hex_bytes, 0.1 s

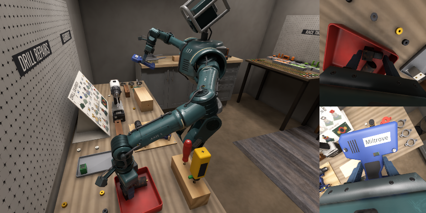R -117 292 1206, -41 91 -1, -1 0 100, 57. L -109 558 357, -1 100 2, -61 -2 79, 61. Base. Camera 592, 1 50 87, 100 -3 0

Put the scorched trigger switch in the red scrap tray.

800800800800800800925800805781800800800729800800800
